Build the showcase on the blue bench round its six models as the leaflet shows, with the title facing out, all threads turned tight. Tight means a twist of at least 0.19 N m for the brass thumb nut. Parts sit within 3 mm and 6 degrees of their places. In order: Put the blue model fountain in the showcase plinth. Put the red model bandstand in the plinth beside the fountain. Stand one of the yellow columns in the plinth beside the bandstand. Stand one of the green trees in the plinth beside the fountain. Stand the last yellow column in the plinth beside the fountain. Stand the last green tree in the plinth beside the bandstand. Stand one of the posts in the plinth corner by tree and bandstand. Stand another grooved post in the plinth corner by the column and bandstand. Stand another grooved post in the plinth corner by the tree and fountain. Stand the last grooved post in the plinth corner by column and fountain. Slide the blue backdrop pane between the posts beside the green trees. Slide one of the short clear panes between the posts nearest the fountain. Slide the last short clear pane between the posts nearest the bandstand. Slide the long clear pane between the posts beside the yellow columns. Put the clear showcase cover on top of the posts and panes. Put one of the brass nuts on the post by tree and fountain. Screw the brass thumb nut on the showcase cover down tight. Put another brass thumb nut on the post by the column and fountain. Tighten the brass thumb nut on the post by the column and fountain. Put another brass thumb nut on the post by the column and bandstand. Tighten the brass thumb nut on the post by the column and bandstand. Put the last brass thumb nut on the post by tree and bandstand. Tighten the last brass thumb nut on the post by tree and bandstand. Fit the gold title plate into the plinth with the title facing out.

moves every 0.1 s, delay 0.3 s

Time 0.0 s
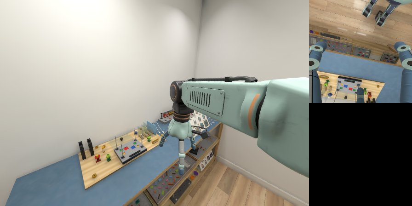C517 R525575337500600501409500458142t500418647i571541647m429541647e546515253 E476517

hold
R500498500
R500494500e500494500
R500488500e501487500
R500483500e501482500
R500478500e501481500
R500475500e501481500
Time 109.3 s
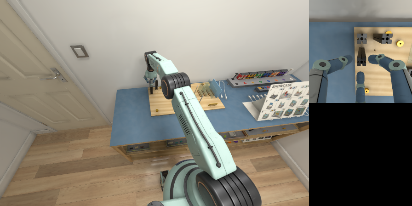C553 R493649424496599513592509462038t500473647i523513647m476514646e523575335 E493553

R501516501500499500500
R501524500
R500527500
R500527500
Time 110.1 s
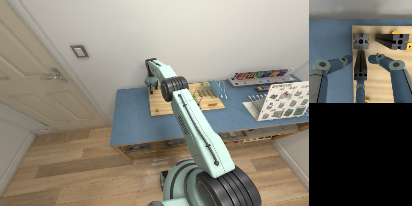C553 R494664425496599513592509463038t500473647i523513647m476514646e523582336 E493553

hold
hold
Rt500506500i495497500m505497500
Rt500511500m509495500
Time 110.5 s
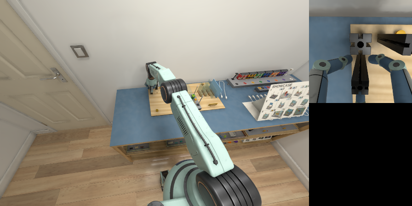C553 R494668425496599513592509463038t500473647i523513647m476514646e523585337 E493553

Rt500505500i495497500m506497500
Rt500505500i495497500m505497500
Rt500503498i496498498m503498498
Rt500508496i491495495m509495495
Rt500511495i486492492m514492492
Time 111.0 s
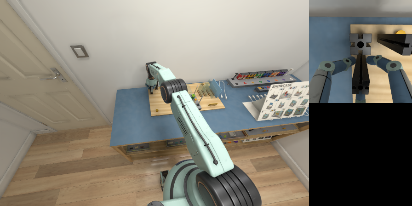C553 R494668425496599513592509463025t500480647i519511647m482510647e523585337 E493553

hold
hold
Ri486491493m513494494
hold
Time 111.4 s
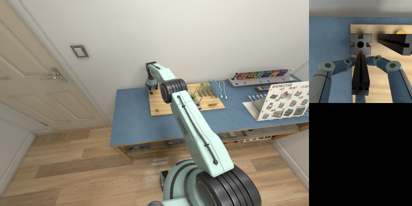C553 R494668425496599513592509463022t500482646i517510646m484509646e523585337 E493553

hold
R500494500
R500488500
R500485500
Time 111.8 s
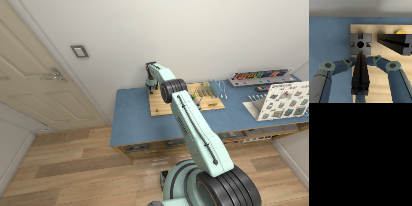C553 R494668425496599513592509463022t500482646i517510646m484509646e523585337 E493553

R500486500
R500491500
hold
hold
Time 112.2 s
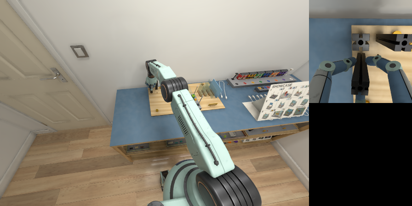C553 R494662425496599513592509463021t500482646i517510646m484509646e523581336 E493553

hold
R501488500
R502474499
R505461496
R509454493
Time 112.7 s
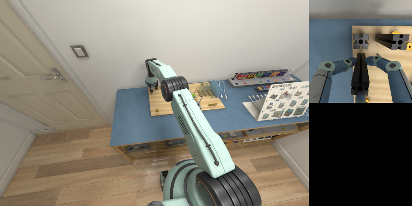C553 R494661425496599513592509463022t500482646i517510646m484509646e523580336 E493553

R517450488t500511495i486490492m514494493
R525453481t500510495i487491493m513495494
R534460475500499500500t500511495i486490492m514494493
R541469470t500512494i484490491m516493492
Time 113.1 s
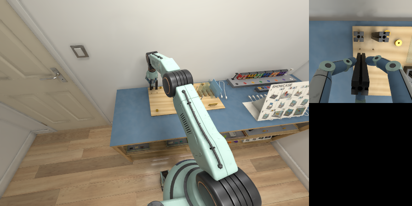C553 R497644422496599513592509463021t500482646i517510646m484509646e527563332 E493553

R544480467499499500500t500514493i482488489m518491490
R546489466499498500500t500515493i481488489
R547496465
R548499464
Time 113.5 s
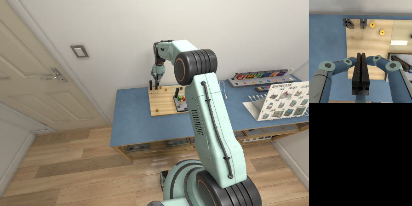C553 R513628411495599514593510464021t500483646i517510646m485509646e536538320 E493553

R548500464499499500500
R546499466
R542500469499499499500
R535501474499499499500
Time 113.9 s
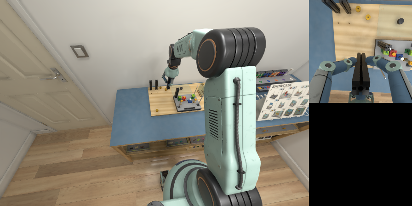C553 R533626396495599514593510465021t500483646i517510646m485509645e546524309 E493553

R525506482t500512494i484489491m515493492
R515510489t500510495i486490492m513494493
R506507496t500509496i486491493m512494494
hold
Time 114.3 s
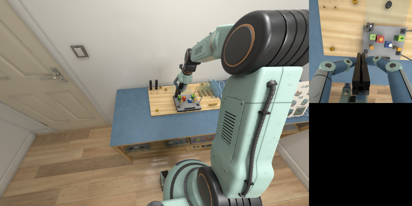C553 R550627383495599514594509467021t500483646i517510646m485509645e553518301 E493553

R500500500
hold
hold
R500502500500501500500
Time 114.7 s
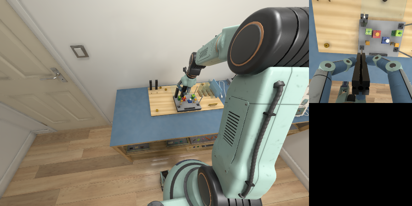C553 R553629381495599513594509467021t500482646i518510646m485509646e553518301 E493553

R501504499500502499500
R502505499
R501505499
R500505499
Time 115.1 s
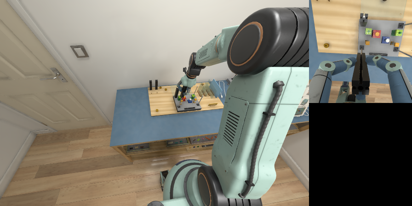C553 R553630381496599513593508465021t500482646i518510646m485509646e553519302 E493553

R500505500
R500505500
R500505500
R500505500
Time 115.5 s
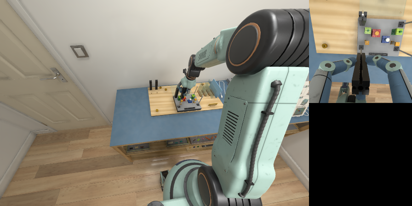C553 R554632381496599513593508465021t500482646i518510646m485509646e553519303 E493553

R500505500
R500504500
hold
hold
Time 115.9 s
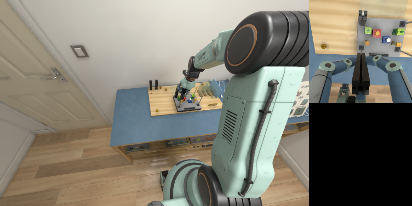C553 R554635381496599513593508465021t500482646i518510646m485509646e553520304 E493553

hold
R500504500i486492493m512493494
R500511500
R500520500
R500526500
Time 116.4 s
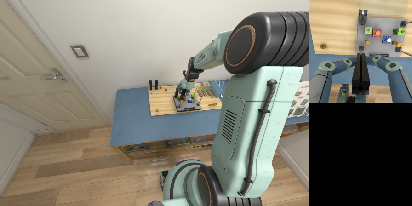C553 R554636381496599513593508465021t500482646i518510646m485509646e553521304 E493553

R500530500
R500532500
R500531499
R500527499
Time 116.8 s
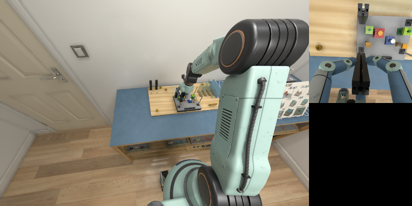C553 R554646381496599513593508465021t500482646i517510646m485509646e553525310 E493553

R500520500
R500515500
R500509500t500511495i485491492m513492493
Rt500510496i486492493m512493494
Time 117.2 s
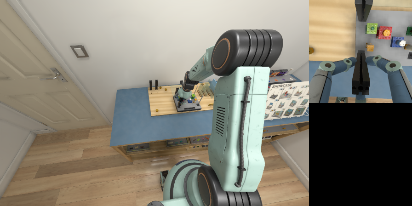C553 R554658381496599513593508465021t500482646i517510646m485509646e554531316 E493553

hold
hold
hold
R499501500500499500500
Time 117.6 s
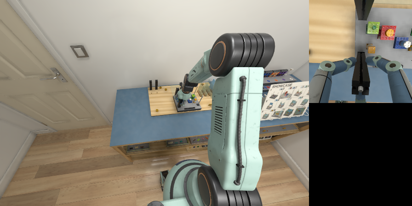C553 R554661381496599513593508465021t500482646i517511646m484509646e554532317 E493553

R499503500500498500500
R499505500
R500505500
R500505500
R500500500t500512494i483490491m515491491
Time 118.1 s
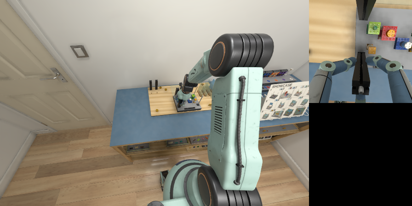C553 R553662381496599513594508467021t500483646i517511646m485509646e554533318 E493553

Rt500513494i482489490m516491491
hold
hold
hold
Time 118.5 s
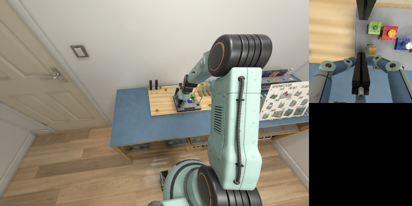C553 R553662381496599513594508467021t500483646i517511646m485509645e554533318 E493553

hold
Rt500510495i486491492m513493493
Ri486491493m512493494
R501500500
R500501500500499500500
R498501500500498500500
R498500501500500500500
R500500501500503500500i485490492m513493493
R500500500t500512494i483489490m515491491
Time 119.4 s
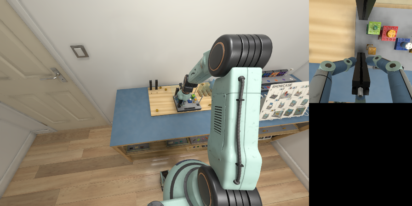C553 R553662381496599513594508468021t500483646i517511646m485509646e554533318 E493553

R499501498t500511495i485490491m514492492
R499501499500498500500t500509496i486491493m512493494
R499501501499497500500t500511495i484490492m513492493
R500501501t500513494i482489490m515491491
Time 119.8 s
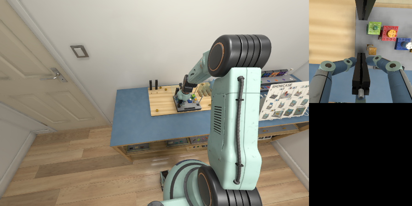C553 R553662381496599513594508466021t500483646i517511646m485509645e554533318 E493553

R501501499500500500500t500514493i480487488m518490489
Rt500512494i483489490m515491491
R499500500500501500500t500509496i486491493m512493494
R499500501
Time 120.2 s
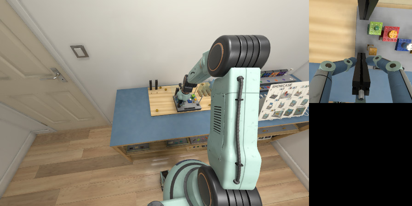C553 R553663381496599512594508468021t500483646i517511646m485509645e554534318 E493553

hold
hold
Rt500508496i489492494m510495495
Rt500503499i496497498m504498498
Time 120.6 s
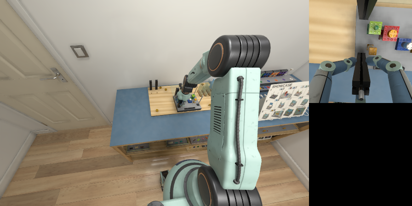C553 R553663381496599513594508467021t500483646i517511646m485509646e553534319 E493553

Rt500499500i501500500m499500500
Rt500497500i502501500m497501500
Rt500495500i504502500m496502500
Rt500493500i505502500m495503500
hold
Ri501500500
hold
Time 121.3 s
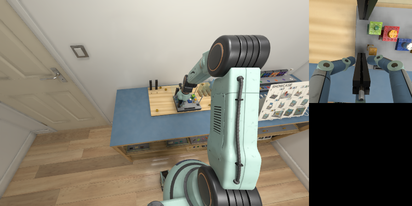C553 R553663381496599513594508467031t500477646i521513646m481511646e554534319 E493553

hold
R500488500t500499500i501500500m498501500
R500475500i501500500
R500462500
R499455501
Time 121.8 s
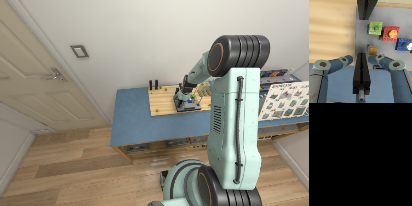C553 R553663381496599512594508467036t500474646i523513646m478513646e553533318 E493553

R492451508501498500500
R483453516502496500500
R472464527503494500500
R463480534503492500500
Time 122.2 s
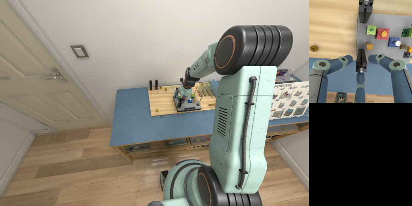C553 R553645381496599513594508467038t500473646i524513647m476514646e553524309 E493553

R458491539504491500500
R457497540505491500500
R458500540505491500500
R458501539505491500500
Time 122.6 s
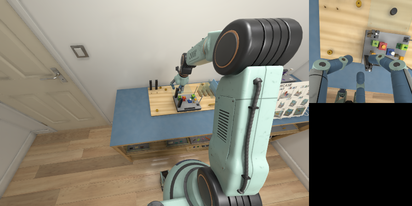C553 R540632394495598517597509478038t500473646i524513647m476514646e547526311 E493553

R457501540506490500500
R458501540506490500500
R458501539506491500500
R459502538506491499500
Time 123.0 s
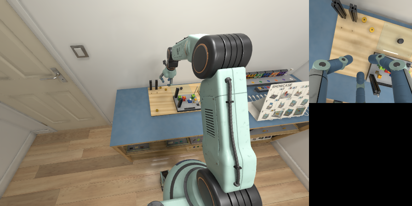C553 R521631411493597523599509492038t500473646i524513647m476514646e538537320 E493553

R463501535505492499500
R468501530504493500500
R475501524504495500500
R483501517503496500500
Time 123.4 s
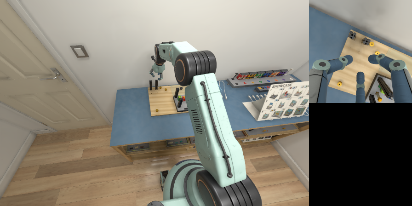C553 R503631428491595529599507507038t500473646i524513647m476514646e530555330 E493553

R492499509502498500500
R497500503
hold
hold
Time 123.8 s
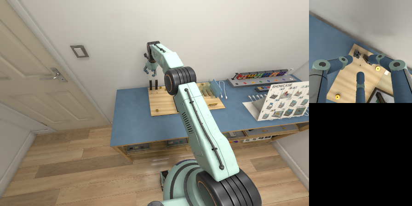C553 R493631437489594532599507514038t500473646i524513647m476514646e526570334 E493553

R501508501
R501518500
R501526500
R500530500501499500500
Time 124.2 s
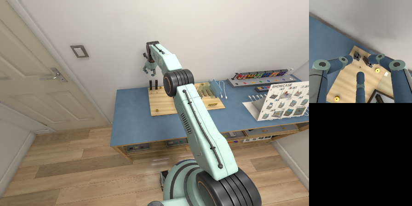C553 R493632438489594532599507514038t500473646i524513647m476514646e526571335 E493553

R500534500
R500535500
R500536500500500499500
R500535500
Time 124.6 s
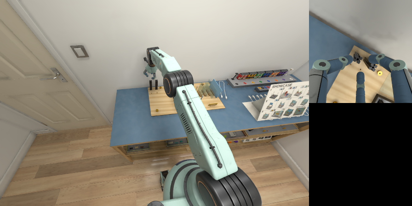C553 R493643438489594533599506515038t500473646i524513647m476514646e525573335 E493553

R500533500
R500528500
R500522500
R500515500
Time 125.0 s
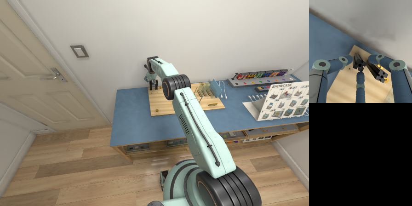C553 R493659438490594533599506515038t500473646i524513647m476514646e525581337 E493553

R500509499
hold
hold
hold
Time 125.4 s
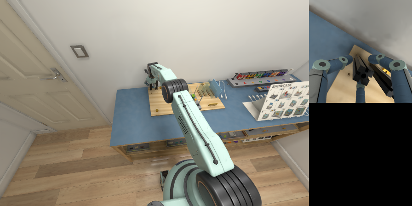C553 R493668438490594533599506515038t500473646i524513647m476514646e525586337 E493553

Rt500510500i491495500m509495500
Rt500503499i495497498m504498499
Rt500503500i497498500m502499500
Rt500504500
Rt500506499i493496498m507496498
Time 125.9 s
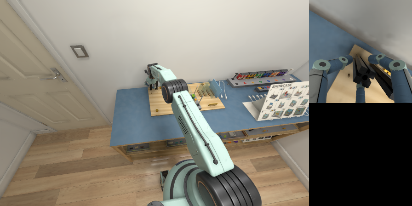C553 R493668437490594533599506515030t500478646i520511647m480512646e525585337 E493553

Rt500511495i485492492m515491493
Rt500514493i479489489m520488490
Ri481490490
Rt500512494m519490490
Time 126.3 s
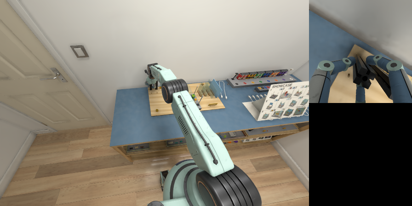C553 R493668437490594533599506515024t500482646i518510646m481511646e525585337 E493553

hold
Ri483491490
hold
hold
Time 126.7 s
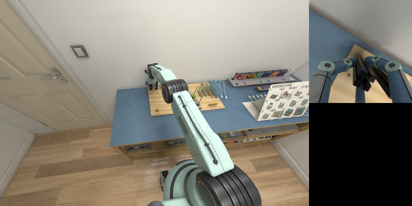C553 R493668437490594533599505515021t500483645i516508645m482509645e525586337 E493553

R500494501
R500488501
R500485500
R500486500
R500492500
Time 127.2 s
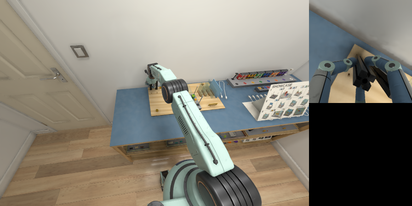C553 R493666438490594533599505515021t500483645i516508645m482509645e525584337 E493553

hold
hold
R500487500
R500472500
